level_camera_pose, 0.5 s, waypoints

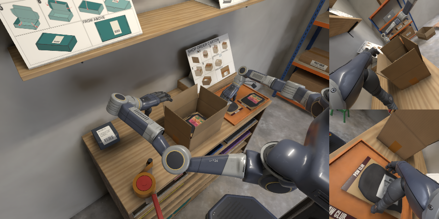R 436 910 975, -2 100 -1, -78 -2 -62, 96, tips 16 -20 119, 21 112 120, 4 111 123, -13 110 120, -28 104 102. L -29 650 637, 29 93 23, -72 37 -58, 96, tips 15 36 106, 21 -129 107, 4 -130 108, -12 -131 104, -31 -125 83. Base. Camera 932, 0 70 71, 100 0 0
R609728494498600499422498438096t500500500i500500500m500500500r500500500l500500500 L493662409529593523428537442096t500500500i500500500m500500500r500500500l500500500 B500500500

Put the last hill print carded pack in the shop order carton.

R609717494499600499422498438096t497507502i500492503m500495501r500495502l500501500 Lr499499500
